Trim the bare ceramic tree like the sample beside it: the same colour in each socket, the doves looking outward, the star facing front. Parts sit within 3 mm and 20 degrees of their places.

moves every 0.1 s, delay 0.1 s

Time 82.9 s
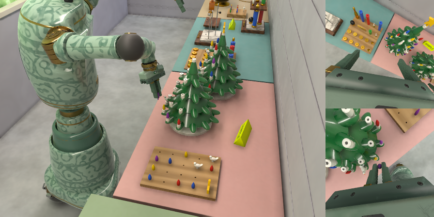C536 R496684539522595478430499428012e475599487 L527624653550587500501500400110e440586692

R523488544501505500500
R526489538500504500500
R528492530500504499500
R527498514501504499500
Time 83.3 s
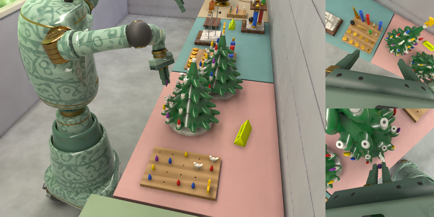C536 R507680557520595476425499434012e479598505 L527624653550587500501500400110e440586692

R524503499501504499500
R517505491
R510504490
R505502493
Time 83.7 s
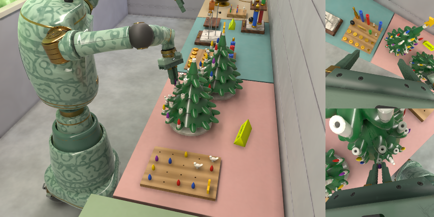C536 R515681555520595476423500436012e480601505 L527624652550587500501500400110e440586692

hold
R500500498
R500499499
hold
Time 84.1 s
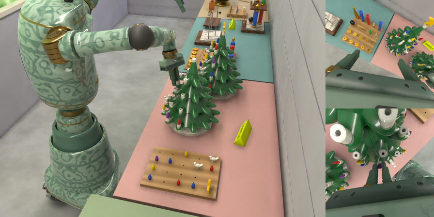C536 R516681554520595476423500436012e480601504 L527624653550587500501500400110e440586693

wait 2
R500500500
R500501500
R500503499
R500504499
R500505499
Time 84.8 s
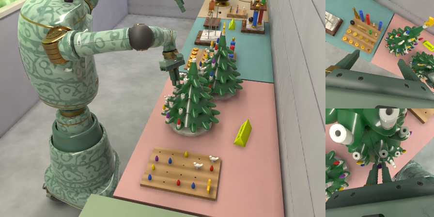C536 R516682554520595476423500436012e480602504 L527624653550587500501500400110e440586693

R500505499
R500505500
R499505500
R499504500
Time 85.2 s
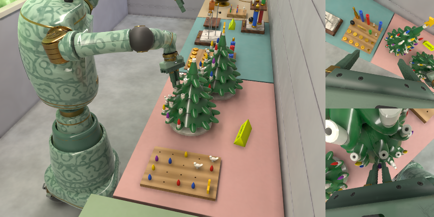C536 R516685553520595476423500436012e480604505 L527624652550587500501500400110e440586692

hold
hold
R499499501500500500511
hold
